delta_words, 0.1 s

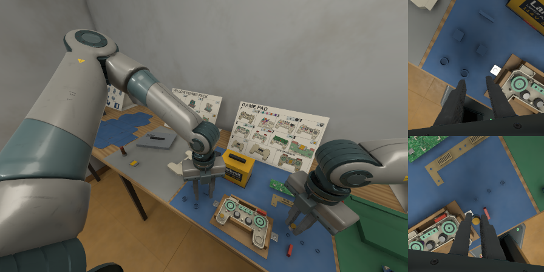R 265 444 184, 1 100 0, 32 0 -95, 17. L -2 464 295, 0 100 0, 99 0 15, 40. Base. Camera 545, 0 56 83, 100 0 0

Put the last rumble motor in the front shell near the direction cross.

R left 67 down 12 near 7 tipleft 1 close 2 L right 0 B500500500
